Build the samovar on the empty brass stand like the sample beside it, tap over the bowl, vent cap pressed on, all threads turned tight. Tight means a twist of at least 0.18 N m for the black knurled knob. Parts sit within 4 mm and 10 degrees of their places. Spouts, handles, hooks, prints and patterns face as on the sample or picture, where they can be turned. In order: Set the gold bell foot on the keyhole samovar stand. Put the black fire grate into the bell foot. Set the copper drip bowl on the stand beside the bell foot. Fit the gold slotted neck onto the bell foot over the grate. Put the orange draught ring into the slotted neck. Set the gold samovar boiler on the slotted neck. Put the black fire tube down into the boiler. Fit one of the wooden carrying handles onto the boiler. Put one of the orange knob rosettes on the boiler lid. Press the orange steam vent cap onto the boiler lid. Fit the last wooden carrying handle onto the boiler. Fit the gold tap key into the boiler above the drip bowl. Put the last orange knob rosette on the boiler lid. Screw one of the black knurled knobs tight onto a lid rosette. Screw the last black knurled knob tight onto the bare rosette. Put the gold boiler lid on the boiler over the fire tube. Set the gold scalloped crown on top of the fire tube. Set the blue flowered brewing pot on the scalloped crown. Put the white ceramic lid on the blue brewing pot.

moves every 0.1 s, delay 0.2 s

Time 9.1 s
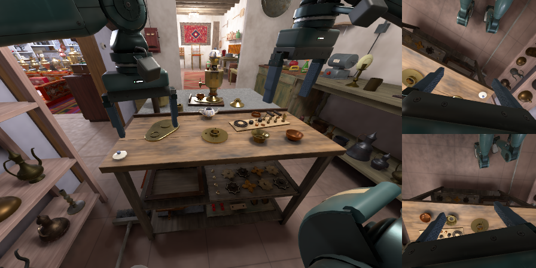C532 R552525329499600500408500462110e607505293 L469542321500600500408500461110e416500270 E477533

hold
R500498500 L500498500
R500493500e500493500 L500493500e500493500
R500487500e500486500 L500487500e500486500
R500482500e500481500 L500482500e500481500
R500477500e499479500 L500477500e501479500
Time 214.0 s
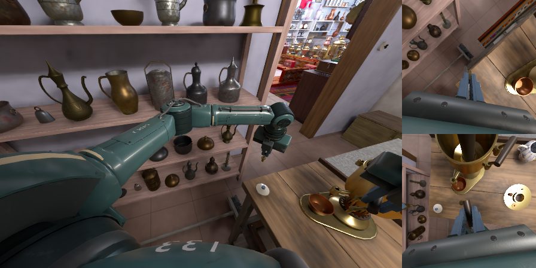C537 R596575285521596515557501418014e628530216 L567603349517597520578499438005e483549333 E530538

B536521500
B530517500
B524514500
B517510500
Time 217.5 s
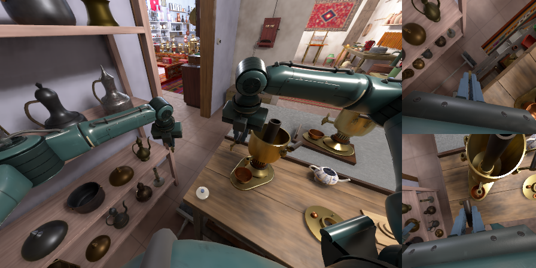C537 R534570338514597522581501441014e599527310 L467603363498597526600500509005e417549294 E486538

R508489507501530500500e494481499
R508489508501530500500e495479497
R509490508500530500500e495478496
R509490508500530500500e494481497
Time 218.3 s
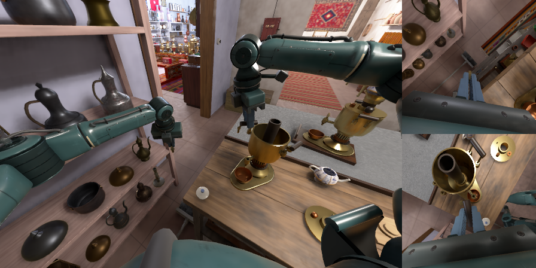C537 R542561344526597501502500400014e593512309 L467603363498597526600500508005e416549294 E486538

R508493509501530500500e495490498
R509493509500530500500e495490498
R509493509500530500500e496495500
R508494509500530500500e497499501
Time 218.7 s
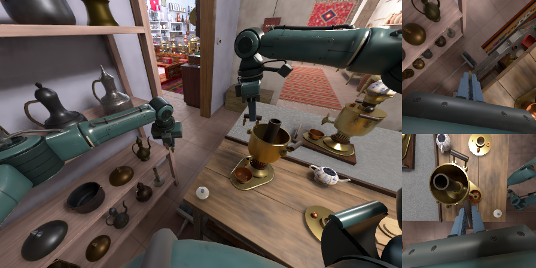C537 R546558348523597489457500410014e591508308 L467603363498597526600500508005e417549294 E486538

R508495510500530500500e497500502
R508495510500529500500e498500502
R508496510500529500500e498499501
R508496510500530500500
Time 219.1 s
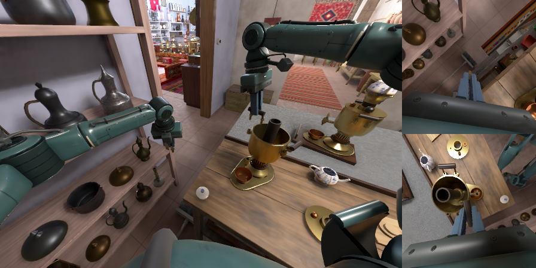C537 R549555353515597480421500439014e590508309 L467603363498597526600499508005e417549294 E486538

R508496511500530500500
R508498511500530500500
R508499511500530499500
R508499512500530499500
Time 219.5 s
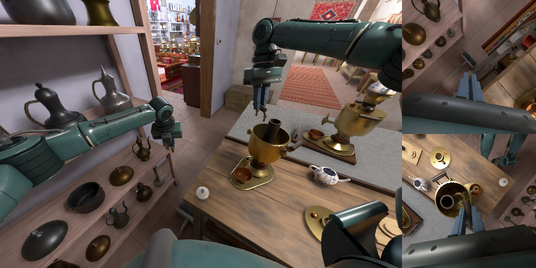C537 R552553357504597474402499481014e590509309 L467603363498597526600500508005e417549294 E486538

R508499512501530500500e501500500
R508500512501530500500e503502500
R508501513500529500500
R507504513500530500500
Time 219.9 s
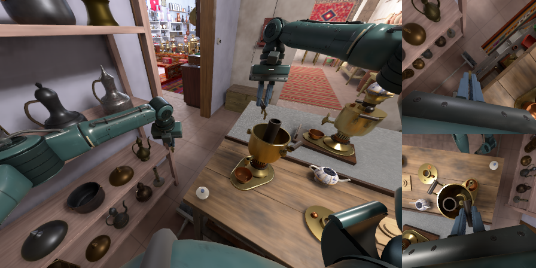C537 R556553363493597475404500527014e591510309 L467603363498597526600500508005e417549294 E486538

R507506512500530500500
R507507511501529500500
R505508509501526500500e507501496
R503508506500522500500
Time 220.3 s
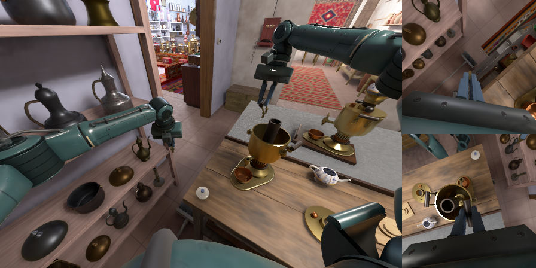C537 R559555368482596480425500567014e593512309 L467603363498597526600499508005e417549294 E486538

R502506504500516500500
R501505502500509500500
R500502501500504500500
R500500500
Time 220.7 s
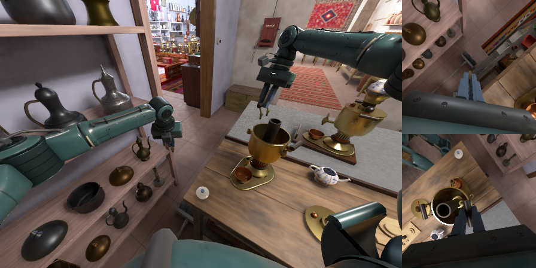C537 R560558370478596485445500583014e595513308 L467602363498597526600500508005e416549294 E486538

hold
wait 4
R497502502
R493506504
R489514507
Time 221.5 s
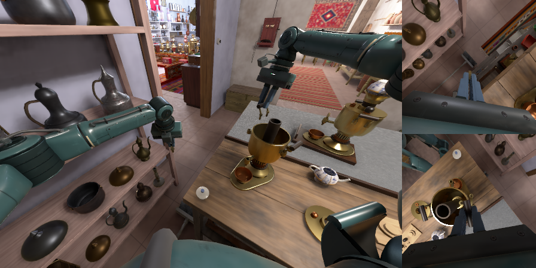C537 R560558370478596486445500584014e595513308 L467602363498597526600500508005e416549294 E486538

R488521509501501500500
R491526506
R495526503
R499520501
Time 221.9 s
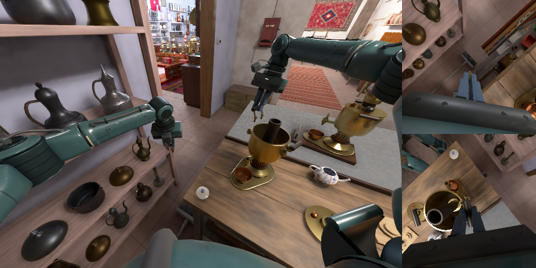C537 R555566374478596486446500584014e592516311 L467602363498597526600500508005e417549294 E486538

R500514500
R500510500
R500507500
R500504500
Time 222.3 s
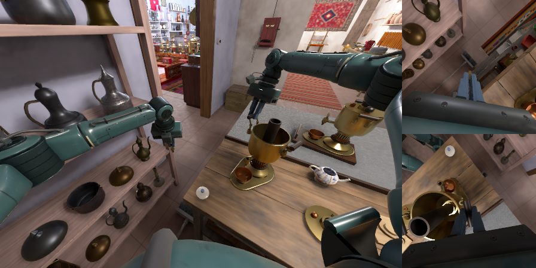C537 R555574374477596486446499584014e593519312 L467602363498597526600500508005e416549294 E486538

hold
hold
hold
R500504499
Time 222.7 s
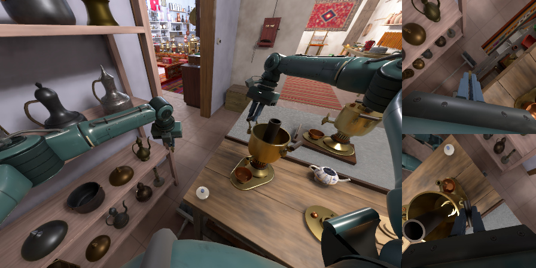C537 R555575374477596486446499584014e593519312 L467602363498597526600500508005e416549294 E486538

R501508499
R501508499
R500506499
R500504499
hold
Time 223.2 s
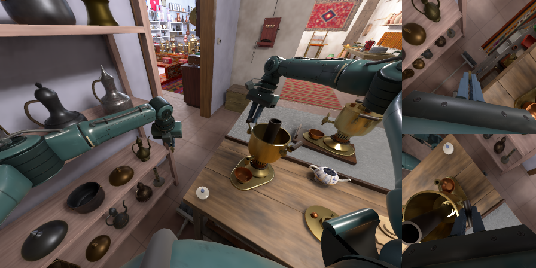C537 R555578374477596487446499584014e594521312 L467602363498597526600500508005e416549294 E486538

hold
R500502499499500500510
hold
hold
hold
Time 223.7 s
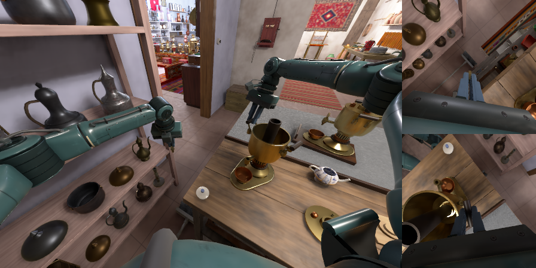C537 R555579374477596486446499584018e594521312 L467602363498597526600499508005e417549294 E486538

R500497500 L500499497
R500492500 L499499493
R500486500501499500500 L497498485
R500481500500497500500 L496497475
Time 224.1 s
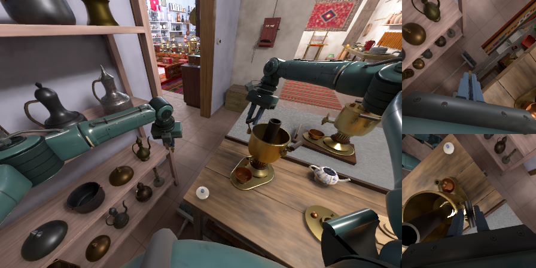C537 R555578374477596486446499584024e594521312 L467602362498597526600500508005e415549293 E486538

R500482499499491500500 L494496466
R498487498499483501500 L492495458
R497491496499476501500 L493495457
R497491495499472501500 L494495462
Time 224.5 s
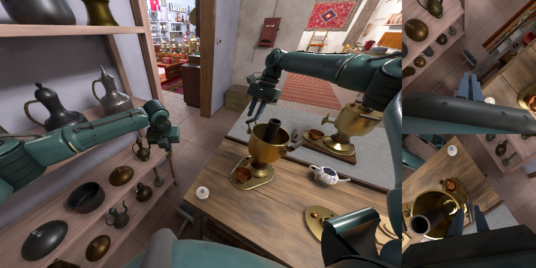C537 R555571373478596484438499578024e591519313 L464601350498596527600500508005e405549288 E486538

R497491495498470501500 L495496471
R496491495498470501500 L497498481
R495492495498470501500e484496506 L499499490
R495493495498470501500e484495505
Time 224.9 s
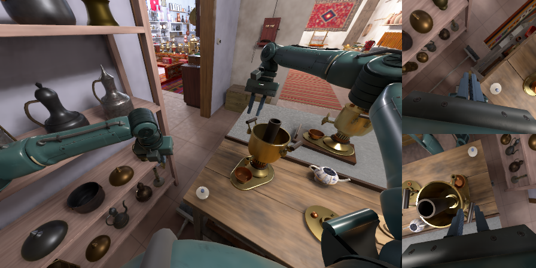C537 R553567371486596474411499545024e585519316 L462599335498596526600499508005e397549284 E486538

R494493495498470500500e485496505
R494494494498470500500e487496504
R494494494498469500500
R495494494498469499500
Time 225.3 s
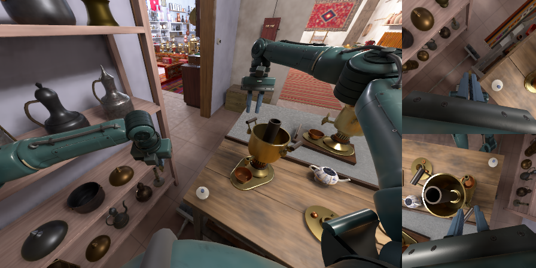C537 R551564369499595468400499500024e579517318 L462599333498597526600499509005e397549283 E486538

R494495495498470499500
R494496495498470499500
R493496496498470499500
R493495496498470499500e495492498
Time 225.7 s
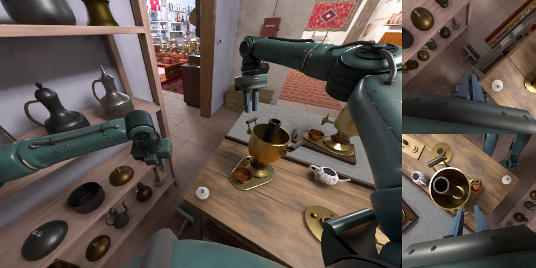C537 R549561367515594469411499455024e575515318 L462599333498597526600500508005e397549283 E486538

R493496496498470499500e496491498
R493496496499471498500e497488496
R493496497499470498500e498486494
R493496497499470498500e499488495
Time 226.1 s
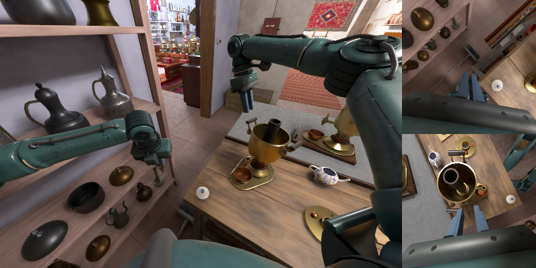C537 R546560365530593477440499420024e573512317 L462599333498597526600499508005e397549283 E486538

R493497497499470498500e503492495
R492497497500470499500e505493496
R491497498500470499500e506494495
R491496498500471498500e506494495
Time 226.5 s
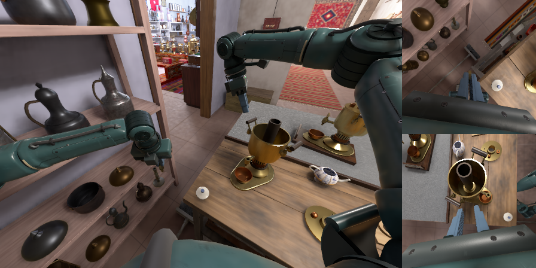C537 R542558363540591493483500401024e574507315 L462599333498597526600499508005e397549283 E486538

R491497497500470498500e507495495
R491496497500470498500
R490496498501470498500
R489496498501470499500
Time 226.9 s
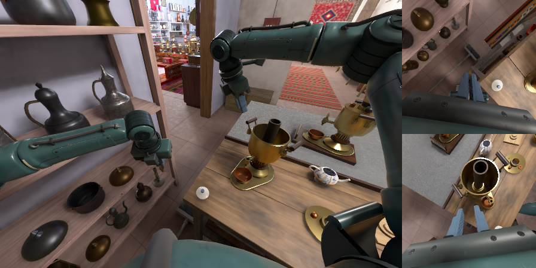C537 R538557362541590513529500404024e577505313 L462599333498597526600499508005e397549283 E486538

R489497498501470499500
R489497498501470499500e513497493
R489496497501470499500
R488495496502471499500
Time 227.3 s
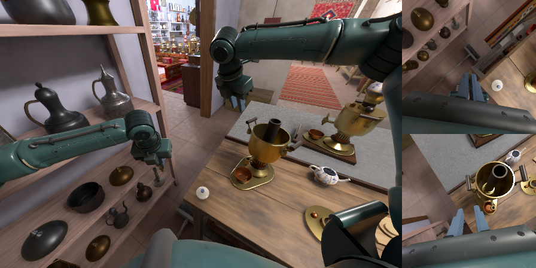C537 R534555361533589532569501427024e583504310 L462599333498597526600499508005e397549283 E486538

R489496497502473499500
R490496498501476499500
R492497498501481500500
R495498498501487500500
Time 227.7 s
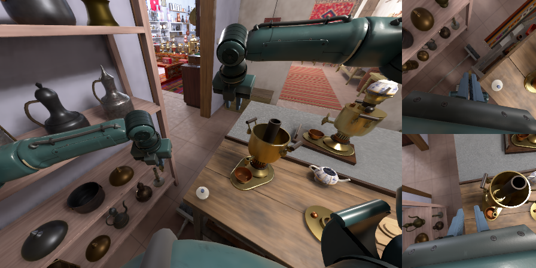C537 R529553360518587546593501463024e589505308 L462599333498597526600499508005e397549283 E486538

R498499499500493500500
R499500500
hold
hold
